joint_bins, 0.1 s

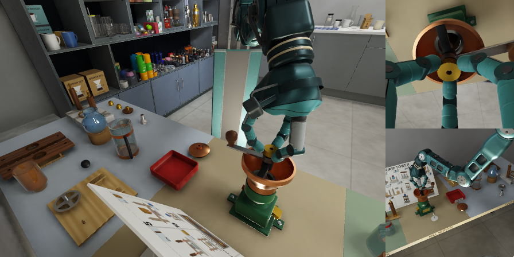R joints -2 26 81 12 -69 163, 590 36 215, 0 0 -100, -95 -32 0, 24, tips 0 -21 151, 16 9 151, -18 10 151. Torso joints 836. Base. Camera 873 -66 447, -81 -15 -56, -16 99 -3

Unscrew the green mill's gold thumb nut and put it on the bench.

133 132 121 154 117 86 13 128 127 128 129 128 128 128 128 128 128 128 128 128
